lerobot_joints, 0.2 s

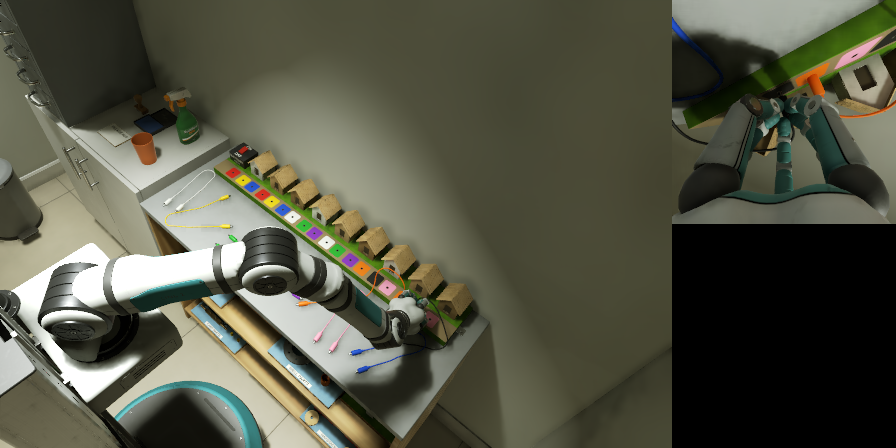R joints 42 69 78 100 37 -144, 703 -381 60, 79 8 -61, 59 18 79, 13, tips 0 -13 147, 13 -5 147, 8 13 147, -9 12 147, -13 -4 147. Torso joints 774. Base. Camera 17 -603 1203, 51 39 -77, 66 -75 6
{"j1.pos": 42.1, "j2.pos": 69.1, "j3.pos": 77.6, "j4.pos": 100.4, "j5.pos": 36.8, "j6.pos": -143.6, "grip.pos": 8, "thumb_x.pos": 0.0, "thumb_y.pos": -13.5, "thumb_z.pos": 146.6, "index_x.pos": 12.8, "index_y.pos": -4.5, "index_z.pos": 146.6, "middle_x.pos": 8.0, "middle_y.pos": 13.2, "middle_z.pos": 147.1, "ring_x.pos": -8.8, "ring_y.pos": 12.1, "ring_z.pos": 147.3, "little_x.pos": -12.8, "little_y.pos": -4.4, "little_z.pos": 146.6, "t1.pos": 774.4, "forward.pos": 0.0, "left.pos": 0.0, "turn_left.pos": 0.0}

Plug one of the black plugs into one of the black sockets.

{"j1.pos": 41.7, "j2.pos": 69.1, "j3.pos": 77.2, "j4.pos": 98.0, "j5.pos": 35.3, "j6.pos": -141.2, "grip.pos": 0, "thumb_x.pos": 0.0, "thumb_y.pos": -13.1, "thumb_z.pos": 146.5, "index_x.pos": 12.7, "index_y.pos": -4.5, "index_z.pos": 146.6, "middle_x.pos": -2.0, "middle_y.pos": 6.2, "middle_z.pos": 142.1, "ring_x.pos": 2.1, "ring_y.pos": 8.3, "ring_z.pos": 142.2, "little_x.pos": -12.7, "little_y.pos": -4.4, "little_z.pos": 146.6, "t1.pos": 774.2, "forward.pos": 0.0, "left.pos": 0.0, "turn_left.pos": 0.0}
